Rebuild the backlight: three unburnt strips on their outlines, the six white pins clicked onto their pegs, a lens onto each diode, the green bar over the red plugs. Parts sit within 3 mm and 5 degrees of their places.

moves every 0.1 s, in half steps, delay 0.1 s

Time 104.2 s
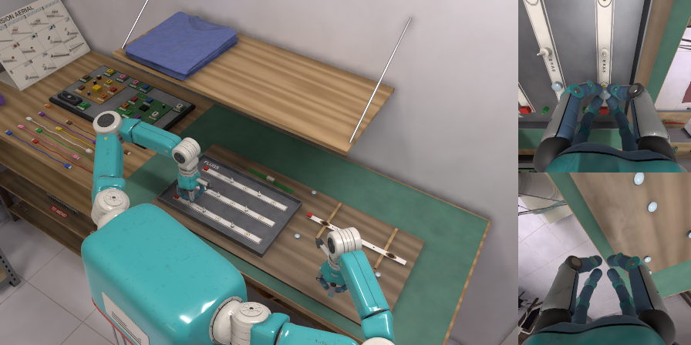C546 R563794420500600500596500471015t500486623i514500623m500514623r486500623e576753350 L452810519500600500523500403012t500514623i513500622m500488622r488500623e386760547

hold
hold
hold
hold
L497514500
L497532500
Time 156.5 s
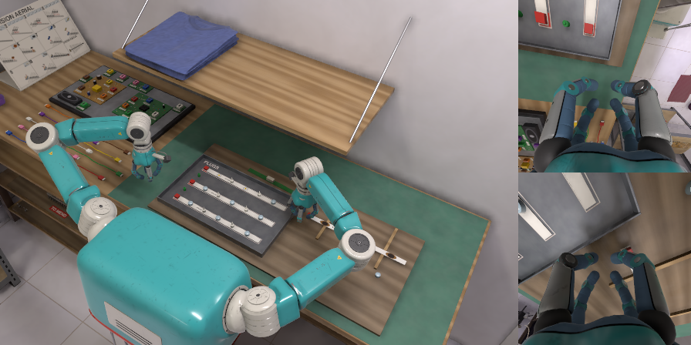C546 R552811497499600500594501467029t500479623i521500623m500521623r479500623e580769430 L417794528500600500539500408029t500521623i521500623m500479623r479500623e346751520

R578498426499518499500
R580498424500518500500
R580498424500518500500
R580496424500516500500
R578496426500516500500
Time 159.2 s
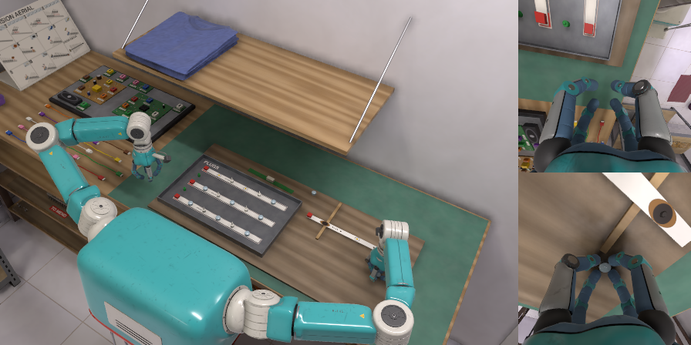C546 R605820449500600500574501432019t500483623i516500623m500516623r484500623e590765378 L417794528500600500539500408029t500521623i521500623m500479623r479500623e346751520

Rt500501499i498500499m500499499r502500499
Rt500506497i492500496m500492496r508500496
Rt500509496i488500494m500488494r512500494
Rt500509496i487500494m500487494r513500494
hold
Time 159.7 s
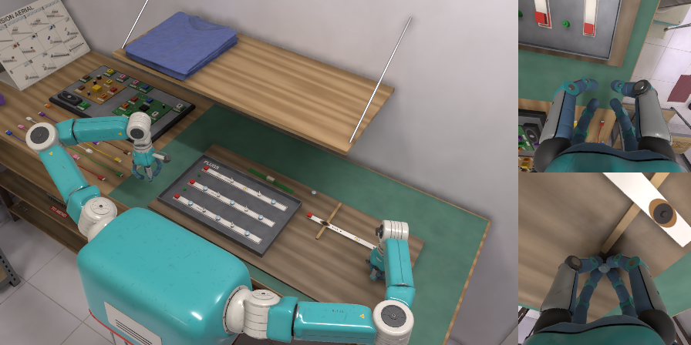C546 R605820449500600500574501432012t500487622i513500622m500512622r487500622e590765378 L417794528500600500539500408029t500521623i521500623m500479623r479500623e346751520

R501498499
R501486499
R499472501
R487456510
R473450523
R449464545
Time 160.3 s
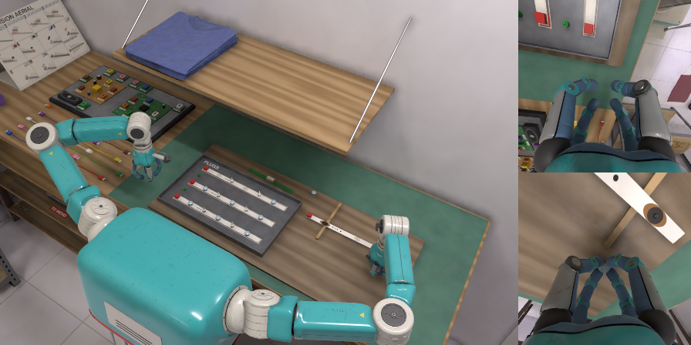C546 R603813451500600500574500432012t500487622i513500622m500512622r487500622e590763380 L417794528500600500539500408029t500521623i521500623m500479623r479500623e346751520

R430482563
R420492573
R422496574e501510576
R420498573
R420498573
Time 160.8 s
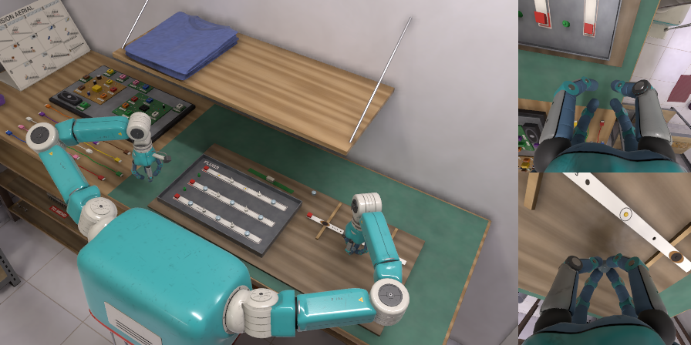C546 R583811470500600500574500432012t500487622i513500622m500512622r487500622e590766398 L417794528500600500539500408029t500521623i521500623m500479623r479500623e346751520

R420498573
R423496570
R436496558
R452498543
R470498526
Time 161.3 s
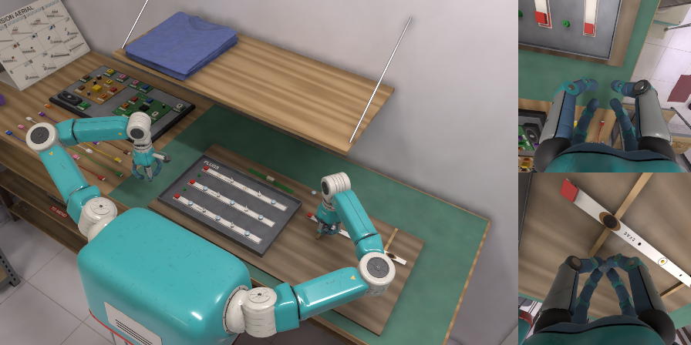C546 R565811487500600500574500432012t500487622i513500622m500512622r487500622e586769418 L417794529500600500539500408029t500521623i521500623m500479623r479500623e346751520

R481498515
hold
hold
hold
hold
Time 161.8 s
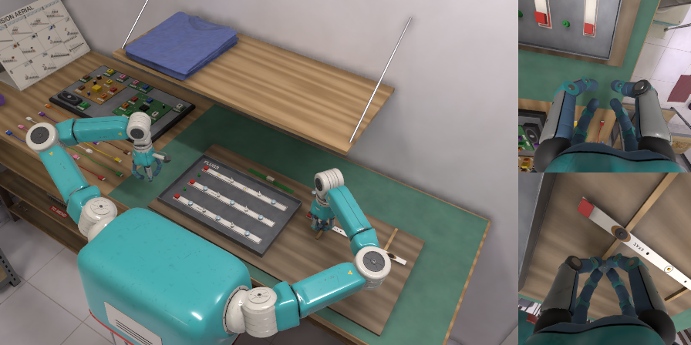C546 R563811489500600500574500432012t500487622i513500622m500512622r487500622e585769420 L417794528500600500539500408029t500521623i521500623m500479623r479500623e346751520

B500500501
B500500507
B500500520
R497496500 B500500536
B500501549
L497498500 B500503558
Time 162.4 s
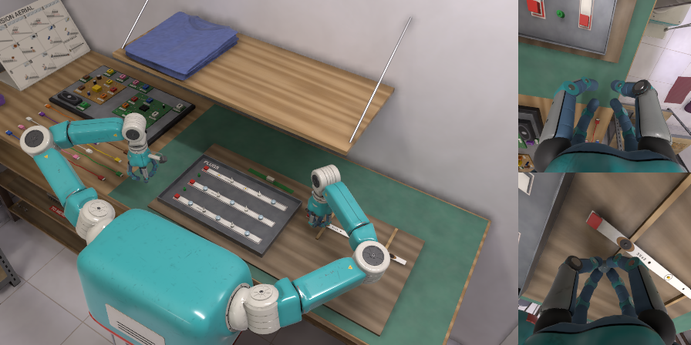C546 R558810496500600501578500438012t500487622i513500622m500512622r487500622e584769432 L409794525500600500545500411029t500521623i521500623m500479623r479500623e338751511

R500500503 B500504567
B500506572
L499498499 B500509573
B500511571
R499498499 B501514567
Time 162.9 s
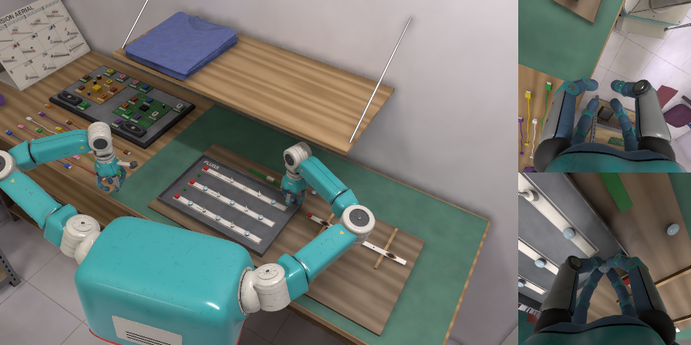C546 R536811521500600500591500459012t500487622i513500622m500512622r487500622e577769467 L385794512500600500566500425029t500521623i521500623m500479623r479500623e319751478

B501516560
B502518550
B503520540
B503522524
R503498500 B503523506
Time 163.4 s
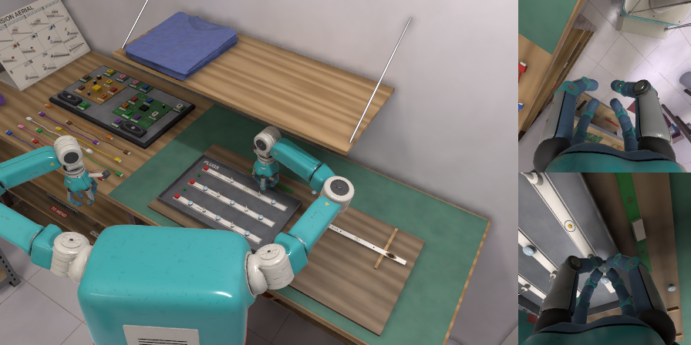C546 R515811536500600500597500478012t500487622i513500622m500512622r487500622e568769488 L369794498500600500579500439029t500521623i521500623m500479623r479500623e312751456

L504496499
R502496496500500500500
hold
hold
hold
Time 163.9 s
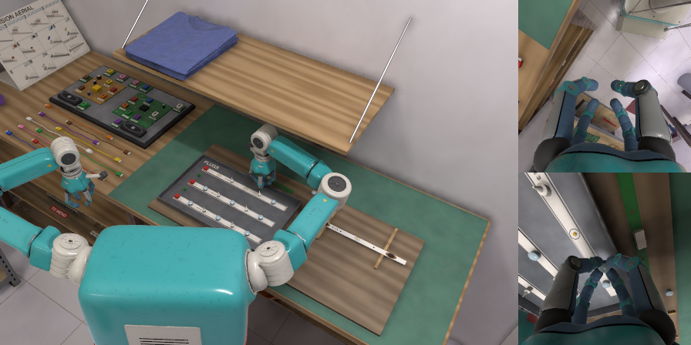C546 R515811537500600500598500478012t500487622i513500622m500512622r487500622e568769488 L369794498500600500580500439029t500521623i521500623m500479623r479500623e312751456

hold
R492498500 B500500500
R482498501
R466496499
R459496503
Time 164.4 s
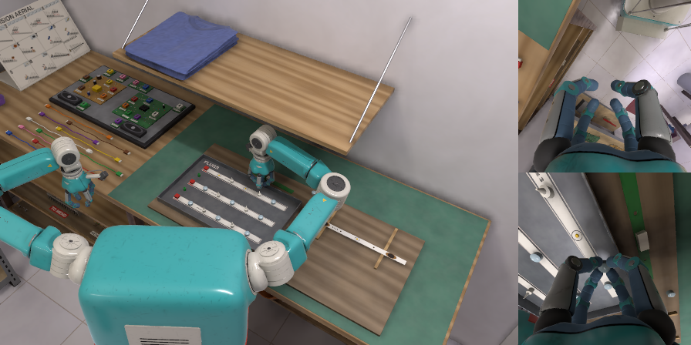C546 R512811536500600500598500478012t500487622i513500622m500512622r487500622e566769490 L369794497500600500580500439029t500521623i521500623m500479623r479500623e312751455

R452500504
R450498503
R462496500
R476496501
R489498500
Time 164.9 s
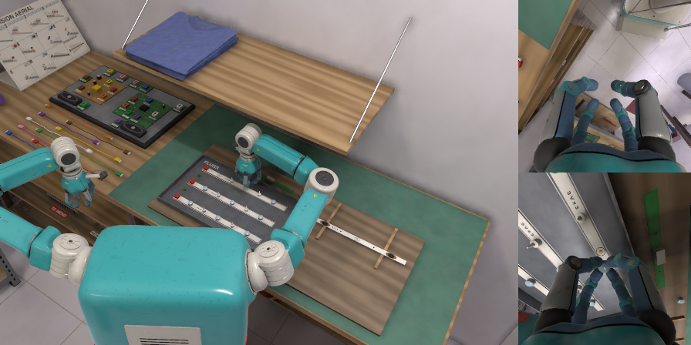C546 R501811538500600500598500478012t500487622i513500622m500512622r487500622e558769495 L369794498500600500580500439029t500521623i521500623m500479623r479500623e312751456

R496498498
hold
hold
hold
R500512500
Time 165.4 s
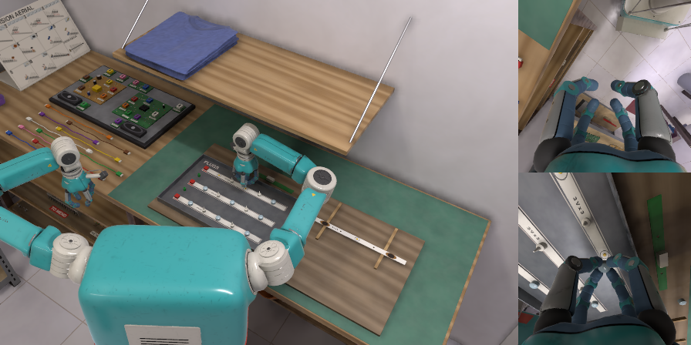C546 R500811538500600500598500478012t500487622i513500622m500512622r487500622e558770495 L369794498500600500579500439029t500521623i521500623m500479623r479500623e312751456

R500526500
R500528500
R499522499t500506497i491500495m500491495r509500495
R499514499t500502499i497500499m500497499r503500499
R500508497t500499500i501500500m500501500r499500500
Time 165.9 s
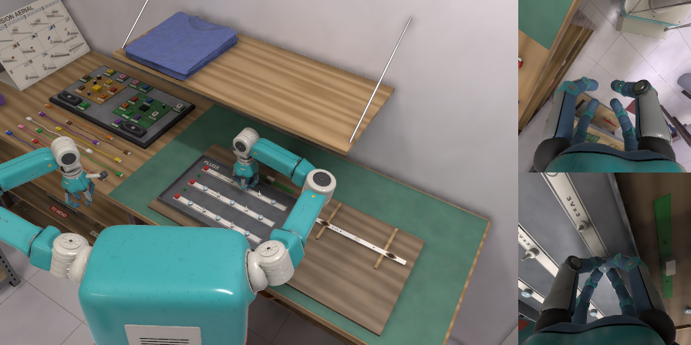C546 R500817538500600500598500478012t500487622i513500622m500513622r487500622e558773495 L369794498500600500580500439029t500521623i521500623m500479623r479500623e312751456

Rt500498500i502500500m500502500r498500500
R501500499t500498500i502500500m500502500r498500500
R500496500
R499494499t500499500
R499484499t500499500i502500500m500502500r499500500
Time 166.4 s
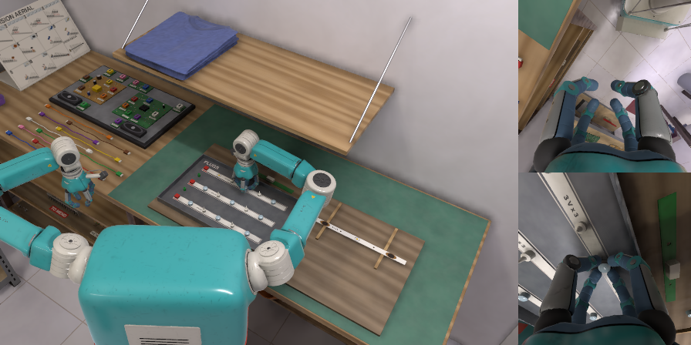C546 R500818538500600500598500478018t500484623i515500623m500515623r485500623e558773495 L369794498500600500580500439029t500521623i521500623m500479623r479500623e312751456

R500478497t500503500i497500500m500497500r503500500
R501480499t500504500i496500500r504500500
hold
Rt500504500i495500500m500496500r504500500
R499500499t500504500i495500500m500496500r504500500
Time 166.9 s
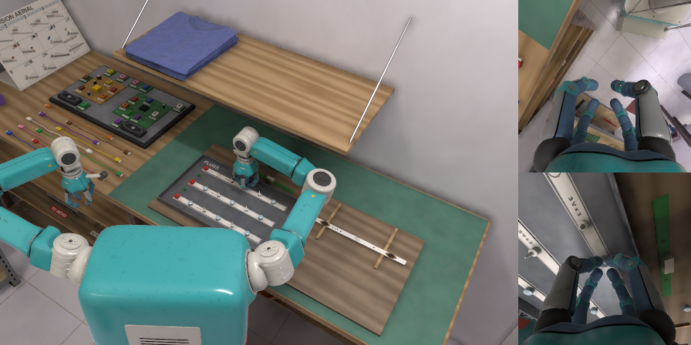C546 R500815538500600500598500478012t500488623i512500623m500513623r488500623e558772495 L369794498500600500580500439029t500521623i521500623m500479623r479500623e312751456

R499502499t500504500i495500500m500496500r504500500
R500502497t500504500i495500500m500495500r505500500
R500506497t500504500i495500500m500495500r505500500
R501508499t500504500i494500500m500495500r505500500
R501514499t500505500i499500499m500498499r501500499
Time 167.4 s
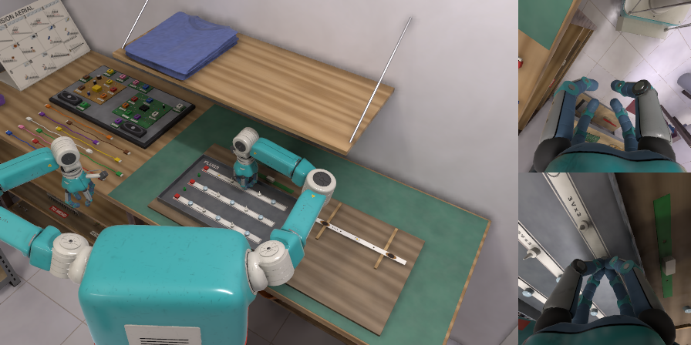C546 R500816538500600500598500478003t500492624i508500624m500508624r492500624e558772495 L369794498500600500579500439029t500521623i521500623m500479623r479500623e312751456

R500520497t500503498i493500496m500494497r506500497
R500522497t500503497m500493496r507500496
Rt500505495i489500494m500490494r511500494
Rt500506496
hold
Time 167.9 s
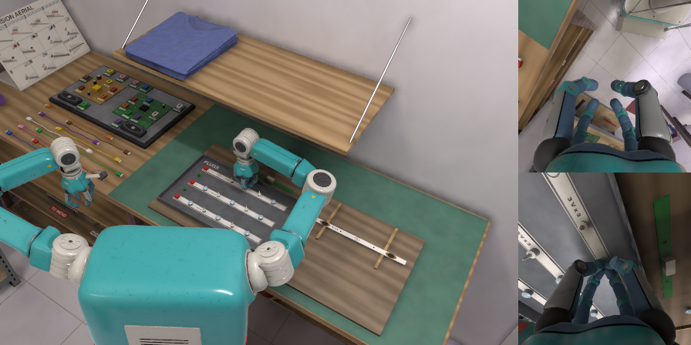C546 R500816538500600501598501478002t500493622i508500624m500508624r491500624e558772495 L369794498500600500579500439029t500521623i521500623m500479623r479500623e312751456

Rt500505498
Rm500490495
hold
R500508497
R503494497r510500495
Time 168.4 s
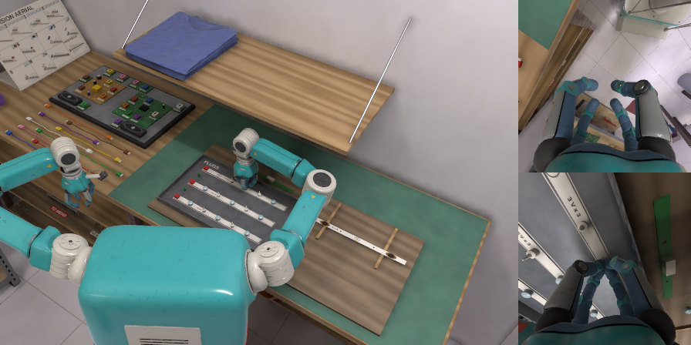C546 R500816538500600501598501478001t500494623i508500624m500508624r491500624e558772495 L369794498500600500579500439029t500521623i521500623m500479623r479500623e312751456

R518476496t500500499i495500497m500496497r505500497
R540462495t500491500i506500499m500507499r494500499
R570468492t500486500i513500500m500513500r487500500
R596484491i513500500m500513501r487500501
R609494490r490500501
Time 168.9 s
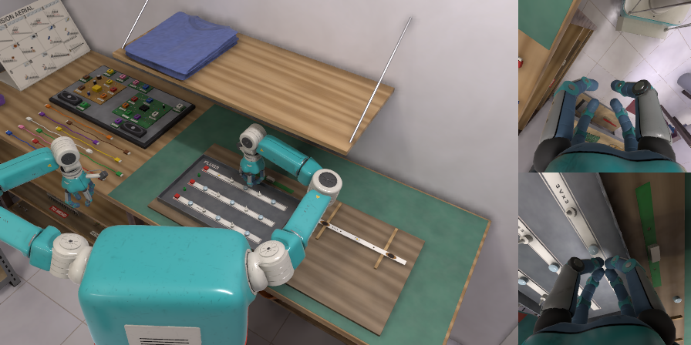C546 R511811537500600500598500478017t500484623i514500623m500514622r486500623e567769489 L369794498500600500579500439029t500521623i521500623m500479623r479500623e312751456

R611498489
R608498489t500499500
R608498489
R609498490
R608498489
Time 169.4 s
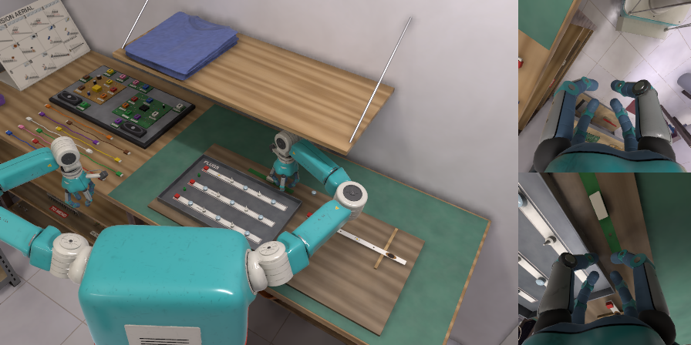C546 R540811535500600500598500478029t500479623i521500623m500521623r479500623e582767474 L369794498500600500579500439029t500521623i521500623m500479623r479500623e312751456

R598498490
R582496491
R558496494
R538498497
hold
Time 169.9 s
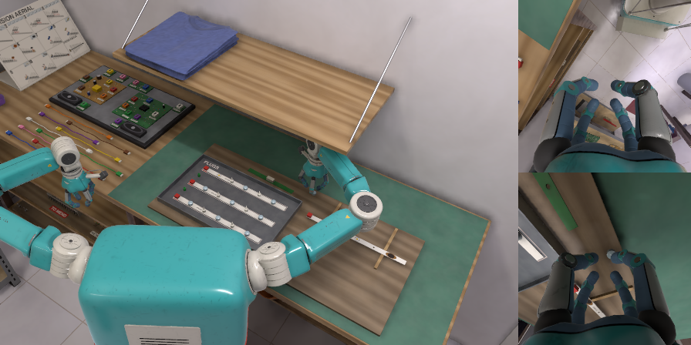C546 R562811533500600500598500478029t500479623i521500623m500521623r479500623e588766466 L369794498500600500580500439029t500521623i521500623m500479623r479500623e312751456

R504498499
hold
hold
hold
R496514504
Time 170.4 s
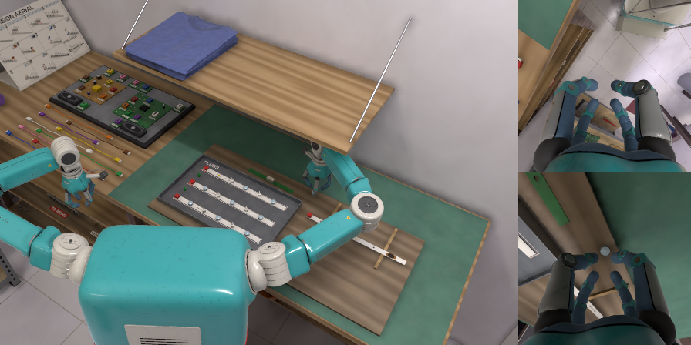C546 R563811533500600500598500478029t500479623i521500623m500521623r479500623e588766466 L369794498500600500579500439029t500521623i521500623m500479623r479500623e312751456

R494530508
R496536507
R499530501t500504500i496500500m500495500r505500500
R499522499i495500500m500494500
R500514500t500504500i495500500r506500500
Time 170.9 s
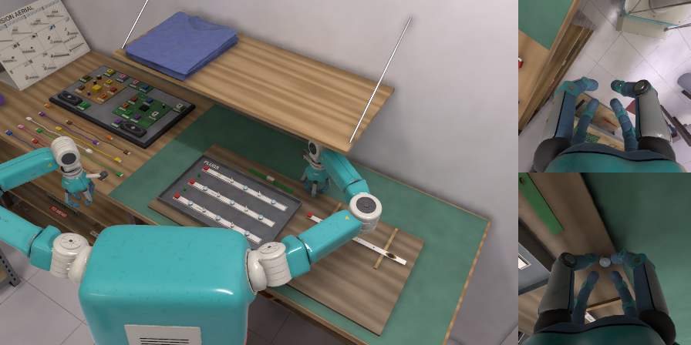C546 R562818535500600500598500478025t500481623i520500623m500519624r480500623e588769467 L369794498500600500579500439029t500521623i521500623m500479623r479500623e312751456

R500506500t500504501i495500500m500495500r506500500
Rt500501500i498500499m500497499r502500499
R500500497t500504498i493500497m500492497r507500497
Rt500508496i488500494m500487494r512500494
Rt500510495i486500493m500486493r514500493
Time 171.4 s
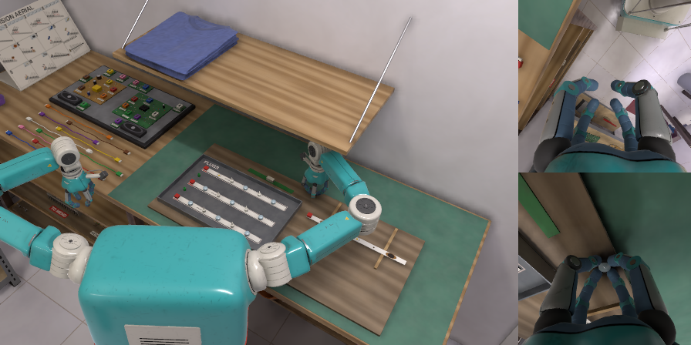C546 R562820535500600500598500478014t500485622i514500622m500513623r487500622e588770467 L369794498500600500579500439029t500521623i521500623m500479623r479500623e312751456

Rt500509496i487500494
Rr512500494
hold
R500496500t500508496
R500484500
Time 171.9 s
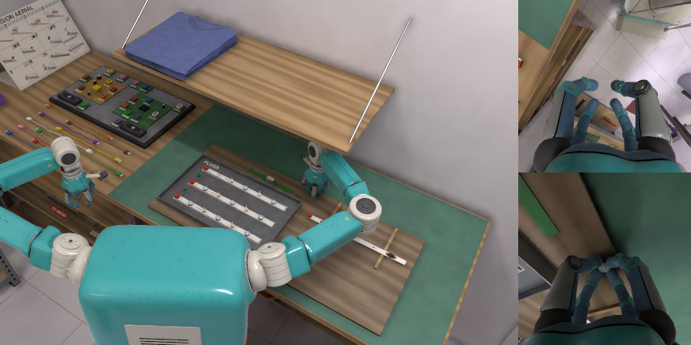C546 R562820535500600500598500478012t500486622i513500622m500512622r487500622e588770467 L369794498500600500579500439029t500521623i521500623m500479623r479500623e312751456

R497470500
R482456501
R460452507
R429464515
R403482520
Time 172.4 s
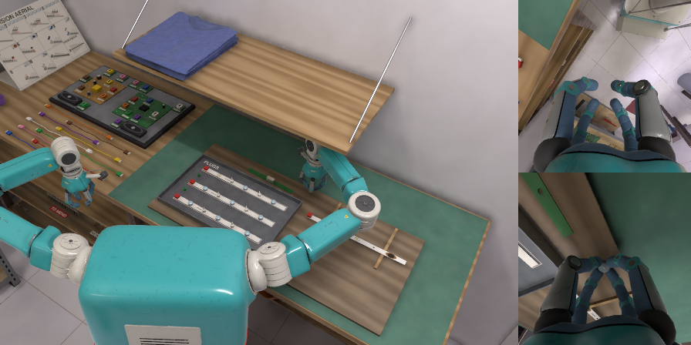C546 R556812536500600500598500478012t500486622i513500622m500512622r487500622e585767471 L369794498500600500579500439029t500521623i521500623m500479623r479500623e312751456

R392494523
R389496525
R390498524
R389498523
R389498523
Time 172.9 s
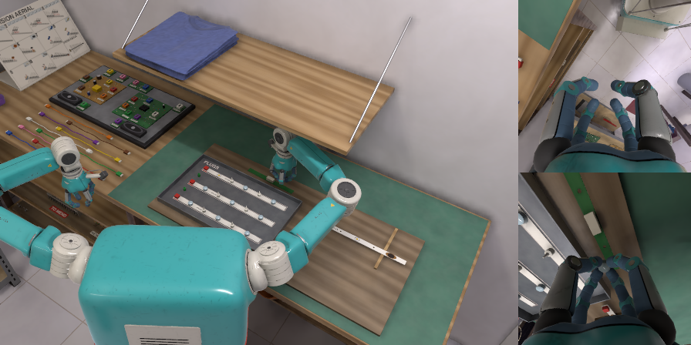C546 R528811542500600500598500478012t500486622i513500622m500512622r487500622e569770487 L369794498500600500579500439029t500521623i521500623m500479623r479500623e312751456

R389496523
R390496524
R390496524
R389498523
R392498523
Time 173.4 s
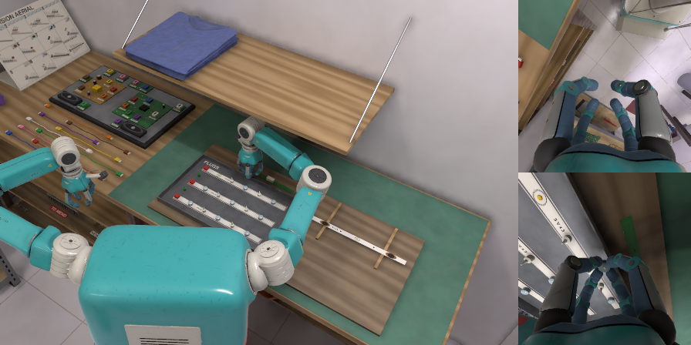C546 R498810549500600500598500478012t500486622i513500622m500512622r487500622e546770500 L369794498500600500579500439029t500521623i521500623m500479623r479500623e312751456

R403496520
R418496515
R442496511
R463498508
R483498502
